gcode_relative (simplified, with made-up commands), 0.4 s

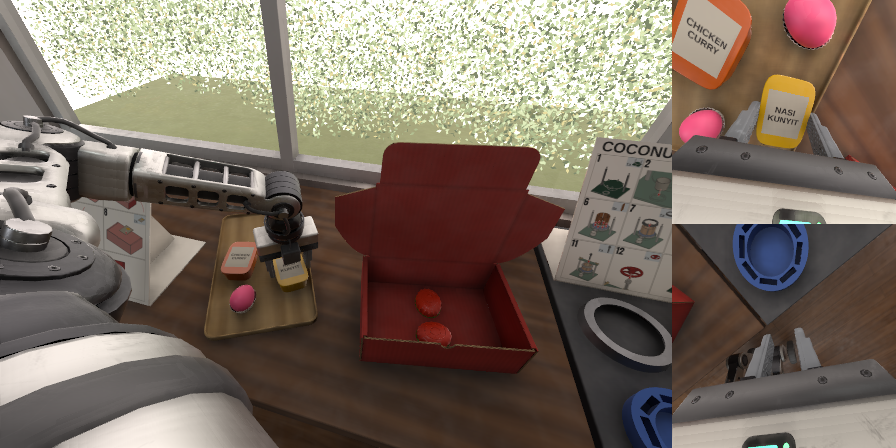R 372 -236 148, 18 0 -98, 0 -100 0, 31. L 355 410 38, 9 15 -99, 88 -48 0, 64. Base. Head 42 40. Camera 103 56 515, 57 51 -65, 66 -75 0

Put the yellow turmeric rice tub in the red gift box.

T2 G91 G1 X-0.7 Y-1.4 Z27.0 A0.0 B0.0 C0.0 S58.6
